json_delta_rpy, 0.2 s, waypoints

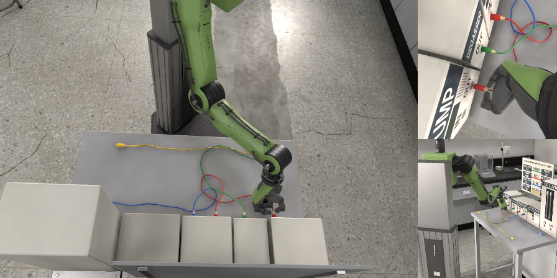R 611 -334 41, 77 4 -64, -55 -46 -69, 5, tips 17 33 106, 18 62 108, 6 43 73, -10 40 65. Base. Camera 546 -714 1008, -24 40 -88, 76 65 9

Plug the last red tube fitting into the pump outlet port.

{"arm": {"position": {"x": -0.1, "y": -0.1, "z": -0.3}, "rotation": {"roll": 0.1, "pitch": 0.0, "yaw": 0.0}, "grip": 0.04, "thumb": {"thumb_x": 0.1, "thumb_y": 2.1, "thumb_z": 0.0}, "index": {"index_x": 0.0, "index_y": -2.6, "index_z": 0.0}, "middle": {"middle_x": 0.0, "middle_y": 0.1, "middle_z": 1.4}, "ring": {"ring_x": 0.0, "ring_y": 0.0, "ring_z": 1.0}}, "base": {"forward": 0.1, "left": 0.0, "turn_left": 0.0}}
